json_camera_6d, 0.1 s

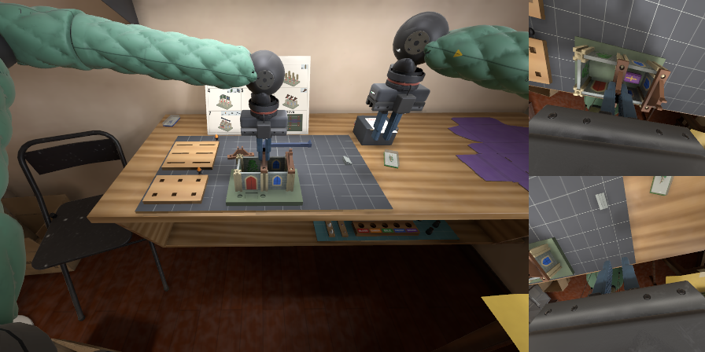R 299 -106 558, 0 76 65, 100 0 0, 19. L -1 -57 596, 0 76 65, 100 0 0, 8. Camera 463, 0 -76 -65
{"right": {"position": [0.299, -0.106, 0.558], "rotation": [-0.005, -0.650, 0.760, 1.000, -0.002, 0.005], "gripper": 0.019}, "left": {"position": [-0.001, -0.057, 0.596], "rotation": [0.000, -0.649, 0.761, 1.000, 0.000, 0.000], "gripper": 0.008}}

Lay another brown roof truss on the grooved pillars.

{"right": {"position": [0.299, -0.106, 0.557], "rotation": [-0.005, -0.650, 0.760, 1.000, -0.003, 0.004], "gripper": 0.019}, "left": {"position": [-0.001, -0.055, 0.598], "rotation": [0.000, -0.648, 0.761, 1.000, 0.000, 0.000], "gripper": 0.000}}
